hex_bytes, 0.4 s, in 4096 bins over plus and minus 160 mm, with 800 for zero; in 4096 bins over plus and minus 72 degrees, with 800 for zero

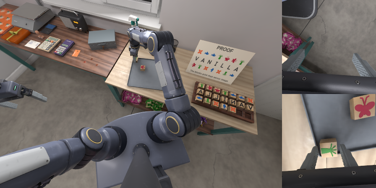R -45 672 631, 0 100 0, -25 -1 -97, 49. L -477 415 145, 0 100 0, -97 0 -25, 110. Base. Head -14 66. Camera 709, 0 91 41, 100 0 0

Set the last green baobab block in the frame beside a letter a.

80480683080B8007FFB2D7FC7FF801800800800000800800800800800
